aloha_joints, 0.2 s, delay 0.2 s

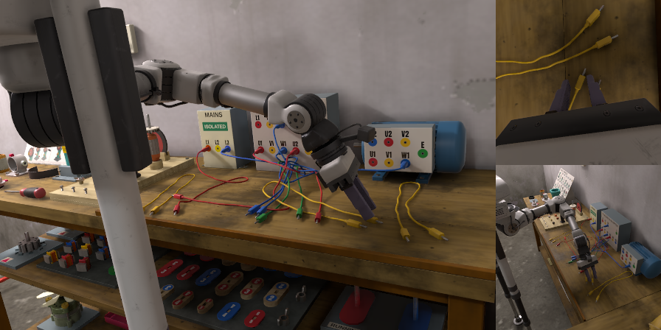R joints -6 93 103 118 104 48 161, 489 -443 27, -6 -50 -87, -99 14 -1, 32. Torso joints 572. Base. Camera -287 -426 343, 93 26 -26, 24 -97 -11
[-0.110, 1.627, 1.802, 2.067, 1.809, 0.842, 2.809, 0.29, 0.572, 0.000, 0.000, 0.000]

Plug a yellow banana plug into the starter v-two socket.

[-0.106, 1.611, 1.824, 2.060, 1.835, 0.831, 2.804, 0.29, 0.572, 0.000, 0.000, 0.000]
